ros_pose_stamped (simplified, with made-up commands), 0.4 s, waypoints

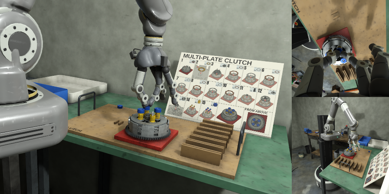R 507 63 131, -1 -1 -100, 100 -3 -1, 0, tips 0 -13 176, 30 94 176, 0 9 178, -30 94 177. Camera -69 -545 360, 66 71 -25, 74 -66 7
pose: {position: {x: 0.5074, y: 0.0630, z: 0.1309}, orientation: {x: -0.718, y: -0.696, z: 0.005, w: 0.001}}
gripper: {position: 0.0000}
thumb: {thumb_x: 0.0000, thumb_y: -0.0130, thumb_z: 0.1759}
index: {index_x: 0.0303, index_y: 0.0943, index_z: 0.1759}
middle: {middle_x: 0.0000, middle_y: 0.0092, middle_z: 0.1784}
ring: {ring_x: -0.0303, ring_y: 0.0944, ring_z: 0.1767}

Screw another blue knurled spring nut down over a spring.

pose: {position: {x: 0.5071, y: 0.0626, z: 0.1297}, orientation: {x: -0.946, y: -0.324, z: -0.001, w: 0.001}}
thumb: {thumb_x: 0.0000, thumb_y: -0.0029, thumb_z: 0.1718}
index: {index_x: 0.0303, index_y: 0.0944, index_z: 0.1758}
middle: {middle_x: 0.0000, middle_y: -0.0052, middle_z: 0.1717}
ring: {ring_x: -0.0303, ring_y: 0.0943, ring_z: 0.1768}
